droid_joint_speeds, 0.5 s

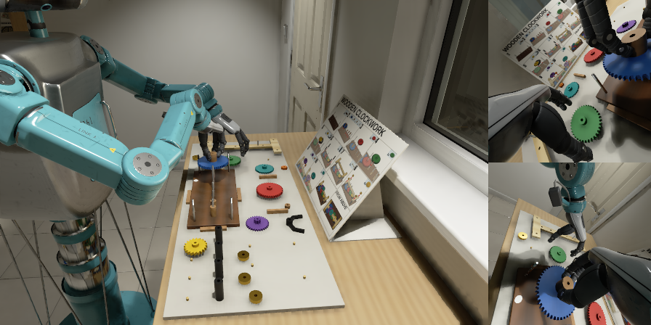R joints 60 9 -69 100 40 -75 28, 437 87 114, 0 0 -100, 64 77 0, 18, tips 15 30 124, 24 63 125, 6 63 125. L joints 37 49 -44 110 42 -64 26, 495 231 59, 0 0 -100, -94 34 0, 86, tips 15 4 124, 24 -97 125, 6 -97 125. Torso joints 360. Base. Camera 480 -863 564, 5 89 -45, 100 -6 -1

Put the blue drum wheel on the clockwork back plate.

[-0.03, 0.02, 0.00, -0.01, -0.02, 0.05, -0.01, 0.98, 0.000, 0.000, 0.000, 0.000, 0.000, 0.000, 0.000, 0.000, 0.000, 0.00, 0.00, 0.00, 0.00, 0.00, 0.00, 0.00, 0.11, 0.000, 0.000, 0.000, 0.000, 0.000, 0.000, 0.000, 0.000, 0.000, 0.000, 0.000, 0.000, 0.000]
